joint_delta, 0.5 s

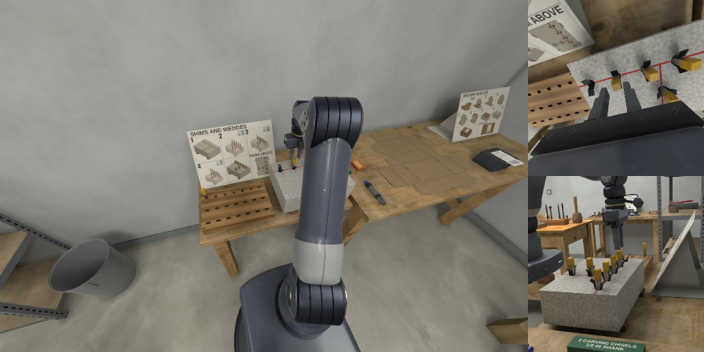R joints 19 43 65 0 72 -19, 570 -175 162, 1 0 -100, 0 -100 0, 28. Torso joints 494. Base. Camera 18 131 699, 65 -18 -74, -27 -96 0

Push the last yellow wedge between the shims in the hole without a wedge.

R361456564499482638500 B500500500
